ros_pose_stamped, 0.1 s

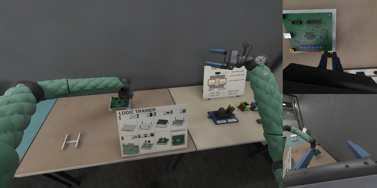R 793 -370 477, 46 89 -7, 87 -43 23, 110. L 797 148 71, 0 0 -100, -13 -99 0, 15. Base. Camera 148 1 766, 74 3 -68, 4 -100 0
right_pose: {position: {x: 0.7930, y: -0.3697, z: 0.4767}, orientation: {x: -0.576, y: -0.450, z: -0.620, w: 0.283}}
right_gripper: {position: 0.1100}
left_pose: {position: {x: 0.7967, y: 0.1477, z: 0.0714}, orientation: {x: -0.998, y: 0.064, z: 0.002, w: 0.002}}
left_gripper: {position: 0.0149}
base: {forward: 0.0000, left: 0.0000, turn_left: 0.000}

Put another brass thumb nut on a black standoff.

right_pose: {position: {x: 0.7929, y: -0.3695, z: 0.4768}, orientation: {x: -0.576, y: -0.451, z: -0.621, w: 0.283}}
left_pose: {position: {x: 0.7987, y: 0.1469, z: 0.0645}, orientation: {x: -0.998, y: 0.064, z: 0.001, w: 0.001}}
left_gripper: {position: 0.0000}
